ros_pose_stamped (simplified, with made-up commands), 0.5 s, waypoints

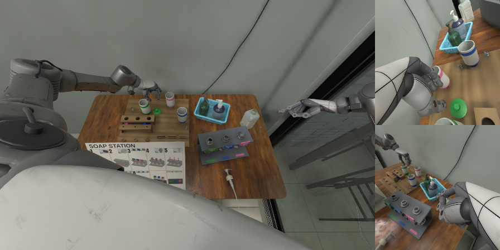R 618 -261 301, -47 33 -82, 68 73 -10, 0, tips 27 85 103, 30 114 134, 5 43 70, -11 40 63. L 619 450 151, 0 -2 -100, -76 65 -1, 29, tips 15 -28 134, 26 -73 135, 6 -74 135, -11 -43 71. Base. Head 22 58. Camera 120 27 847, 49 20 -85, 37 -93 0
right_pose: {position: {x: 0.6179, y: -0.2607, z: 0.3007}, orientation: {x: -0.362, y: -0.882, z: -0.065, w: 0.294}}
right_gripper: {position: 0.0000}
right_thumb: {thumb_x: 0.0271, thumb_y: 0.0852, thumb_z: 0.1027}
right_index: {index_x: 0.0303, index_y: 0.1143, index_z: 0.1341}
right_middle: {middle_x: 0.0053, middle_y: 0.0433, middle_z: 0.0703}
right_ring: {ring_x: -0.0108, ring_y: 0.0403, ring_z: 0.0630}
left_pose: {position: {x: 0.6194, y: 0.4498, z: 0.1508}, orientation: {x: 0.418, y: -0.908, z: 0.009, w: 0.004}}
left_gripper: {position: 0.0294}
left_thumb: {thumb_x: 0.0149, thumb_y: -0.0279, thumb_z: 0.1338}
left_index: {index_x: 0.0260, index_y: -0.0734, index_z: 0.1353}
left_middle: {middle_x: 0.0064, middle_y: -0.0736, middle_z: 0.1350}
left_ring: {ring_x: -0.0108, ring_y: -0.0434, ring_z: 0.0713}
base: {forward: 0.0000, left: 0.0000, turn_left: 0.000}
head: {pan: 0.382, tilt: 1.014}

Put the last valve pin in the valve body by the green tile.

right_pose: {position: {x: 0.6181, y: -0.2603, z: 0.3007}, orientation: {x: -0.362, y: -0.882, z: -0.065, w: 0.294}}
right_thumb: {thumb_x: 0.0274, thumb_y: 0.0856, thumb_z: 0.1021}
right_index: {index_x: 0.0308, index_y: 0.1182, index_z: 0.1318}
right_middle: {middle_x: 0.0056, middle_y: 0.0432, middle_z: 0.0700}
right_ring: {ring_x: -0.0108, ring_y: 0.0401, ring_z: 0.0637}
left_pose: {position: {x: 0.6406, y: 0.5573, z: 0.1297}, orientation: {x: 0.534, y: -0.846, z: 0.001, w: 0.001}}
left_thumb: {thumb_x: 0.0143, thumb_y: -0.0278, thumb_z: 0.1338}
left_index: {index_x: 0.0260, index_y: -0.0733, index_z: 0.1353}
left_middle: {middle_x: 0.0064, middle_y: -0.0736, middle_z: 0.1351}
left_ring: {ring_x: -0.0108, ring_y: -0.0440, ring_z: 0.0707}
